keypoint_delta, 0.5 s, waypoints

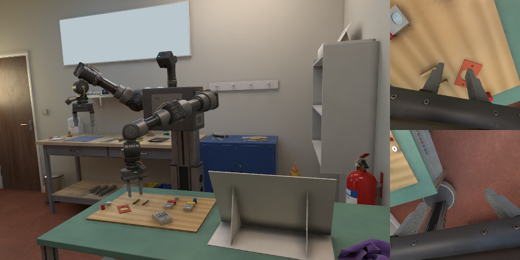R -638 168 1635, 0 100 0, -92 0 39, 110. L -297 464 1295, 1 100 0, -88 1 -47, 42. Base. Camera 557, -1 14 99, 100 4 0

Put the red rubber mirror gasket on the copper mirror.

R501500499 L492502501498500498499501497 B500500500
